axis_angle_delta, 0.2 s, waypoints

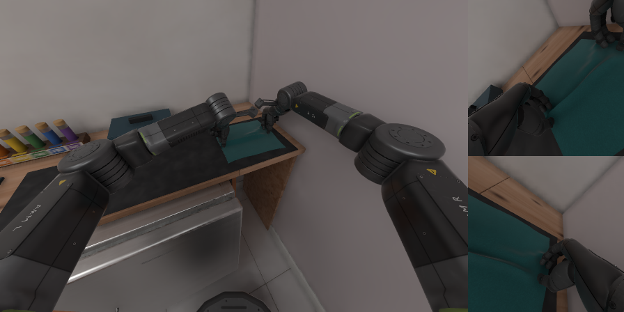R 749 -151 20, 2 0 -100, 98 20 2, 16, tips 15 30 125, 24 61 125, 6 61 125, -9 40 66, -22 39 60. L 654 43 20, 2 0 -100, -98 -20 -2, 17, tips 15 -31 125, 24 -62 125, 6 -63 126, -10 -40 66, -21 -39 60. Base. Head 0 36. Camera 147 -1 414, 73 0 -68, 0 -100 0

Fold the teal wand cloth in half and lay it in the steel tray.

right position: 0.3 0.1 -0.2; gripper: 0.8; thumb: 0.0 0.3 -0.1; index: -0.1 0.0 0.0; middle: 0.0 -0.1 0.0; ring: 0.0 0.0 0.1; little: 0.1 0.0 0.0
left position: -0.1 0.0 -0.2; rotation: 0.70 -0.71 0.08 0.1; gripper: 0.0; thumb: 0.2 -1.5 -0.5; index: -0.1 0.7 -0.2; middle: 0.0 0.7 -0.3; ring: 0.0 0.0 -0.3; little: 0.1 0.0 -0.3
base: 0.0 0.0 0.0
head: 0.1 0.0
